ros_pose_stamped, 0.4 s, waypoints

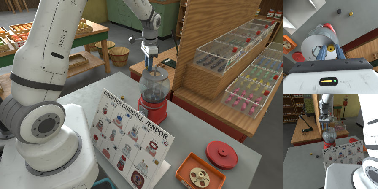R 530 278 331, -1 0 -100, 12 99 0, 32. Base. Camera 191 -361 722, 34 70 -63, 91 -42 2
pose: {position: {x: 0.5303, y: 0.2781, z: 0.3306}, orientation: {x: -0.062, y: -0.998, z: -0.002, w: 0.003}}
gripper: {position: 0.0323}
base: {forward: 0.0000, left: 0.0000, turn_left: 0.000}

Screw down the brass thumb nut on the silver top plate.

pose: {position: {x: 0.5302, y: 0.2782, z: 0.3304}, orientation: {x: 0.148, y: -0.989, z: -0.003, w: 0.000}}
gripper: {position: 0.0013}
base: {forward: 0.0001, left: 0.0000, turn_left: 0.000}
